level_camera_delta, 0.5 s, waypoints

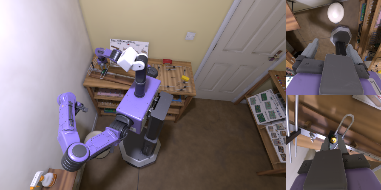R -346 1127 1081, 0 100 0, 92 0 40, 29. L -380 911 421, 0 100 0, 41 0 91, 94. Base. Camera 1233, 5 83 55, 100 -6 0

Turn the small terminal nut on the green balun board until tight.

R500499500500346500500 L500500500 B500500500
